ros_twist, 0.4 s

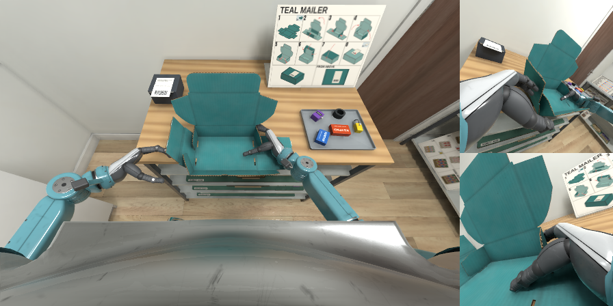R 463 -69 19, 18 93 -33, 97 -10 23, 96, tips 23 -12 123, 21 96 126, 4 106 125. L 320 201 93, -10 -93 -34, -99 10 1, 72, tips 15 -3 125, 21 -90 125, 4 -90 125. Base. Head 0 62. Camera 124 0 547, 47 0 -88, 0 -100 0

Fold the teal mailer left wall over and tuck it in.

right_twist: {linear: {x: 0.000, y: 0.000, z: 0.000}, angular: {x: 0.00, y: 0.00, z: 0.00}}
right_gripper: {position: 0.096}
right_thumb: {thumb_x: 0.003, thumb_y: 0.000, thumb_z: 0.000}
right_index: {index_x: 0.000, index_y: 0.000, index_z: 0.000}
right_middle: {middle_x: 0.000, middle_y: 0.000, middle_z: 0.000}
left_twist: {linear: {x: 0.005, y: -0.068, z: -0.009}, angular: {x: -0.06, y: -0.70, z: -0.04}}
left_gripper: {position: 0.072}
left_thumb: {thumb_x: 0.000, thumb_y: 0.000, thumb_z: 0.000}
left_index: {index_x: 0.000, index_y: 0.000, index_z: 0.000}
left_middle: {middle_x: 0.000, middle_y: 0.000, middle_z: 0.000}
cmd_vel: {linear: {x: 0.000, y: 0.000}, angular: {z: 0.000}}
head: {pan: 0.00, tilt: 0.00}
